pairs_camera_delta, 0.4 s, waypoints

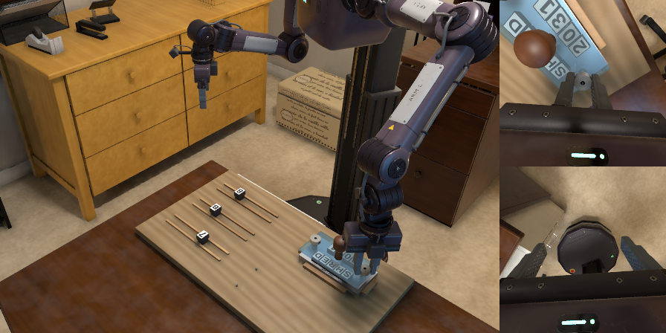R -146 -228 1582, -1 80 60, -1 -60 80, 110. L 252 223 1080, -1 80 60, 100 -2 4, 24. Base. Camera 1656, 1 -80 -60

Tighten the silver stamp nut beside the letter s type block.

L: position x=-1 y=-1 z=-2 rotation rx=+0.0 ry=+9.3 rz=+6.9 grip=-8 | base forward=+0 left=+0 turn_left=+0.0
